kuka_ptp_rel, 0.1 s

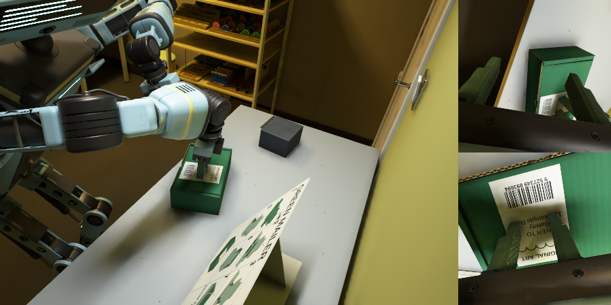R joints 141 11 -118 76 -59 76 59, 558 -51 83, -10 1 -100, 6 100 0, 36. L joints 152 35 -106 130 -94 75 -6, 444 112 155, 40 -3 -91, 89 -20 40, 80. Torso joints 338. Base. Camera 660 -756 705, -3 79 -62, 99 10 7

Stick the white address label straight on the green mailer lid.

R: PTP_REL {A1 0.63, A2 0.22, A3 0.35, A4 0.27, A5 0.28, A6 0.55, A7 0.11}
R: GRIP(35.8)
L: PTP_REL {A1 0.22, A2 1.11, A3 0.13, A4 0.02, A5 1.01, A6 0.53, A7 -1.59}
L: GRIP(82.5)
